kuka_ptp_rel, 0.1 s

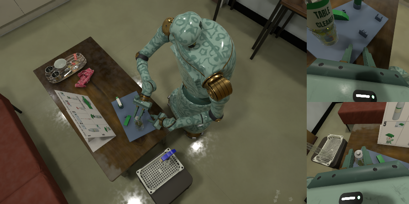R joints 58 17 -71 112 25 -76 -110, 552 64 709, 68 47 -56, 57 -82 0, 25. L joints 6 7 -16 102 -147 58 -77, 456 45 534, 42 -71 -57, -86 -51 0, 32. Torso joints 132. Base. Camera 627 562 1866, -17 -42 -89, -90 44 -4

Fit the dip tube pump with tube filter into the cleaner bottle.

R: PTP_REL {A1 0.01, A2 -0.04, A3 -0.03, A4 -0.15, A5 -0.08, A6 0.16, A7 -0.02}
R: GRIP(40.3)
